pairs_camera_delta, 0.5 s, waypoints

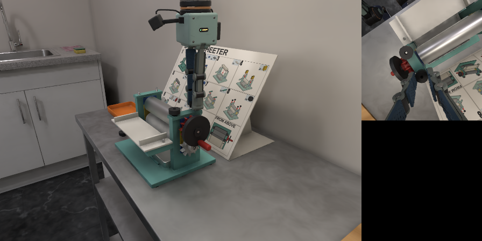R 33 -52 582, 2 92 40, -29 -38 88, 24. Base. Camera 1171, -2 -92 -40

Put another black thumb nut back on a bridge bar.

position x=+1 y=+2 z=+0 rotation rx=+1.0 ry=+58.2 rz=+24.7 grip=-24 | base forward=+0 left=+0 turn_left=+0.0
